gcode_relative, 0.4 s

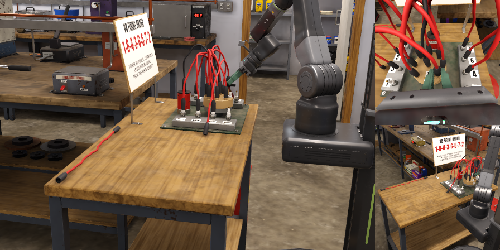R 407 -300 153, 70 10 -70, 14 -99 0, 16. Base. Camera 190 1677 576, 19 -94 -30, -98 -20 2

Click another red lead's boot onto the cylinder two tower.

G91 G1 X-0.3 Y0.7 Z-27.7 A-0.3 B0.4 C0.0 S0.4
